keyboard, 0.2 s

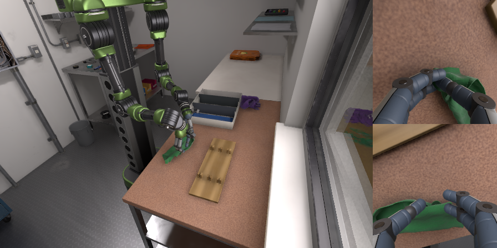R -58 692 788, 0 100 0, -61 0 -79, 26, tips 0 -22 145, 12 21 147, -12 21 147. L -22 738 990, 14 94 -31, 27 -34 -90, 0, tips 0 9 142, 12 7 142, -12 -1 146. Base. Camera 768, -4 57 82, 100 6 0

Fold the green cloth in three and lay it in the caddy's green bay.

R> a20 f1 s4 e7 x1
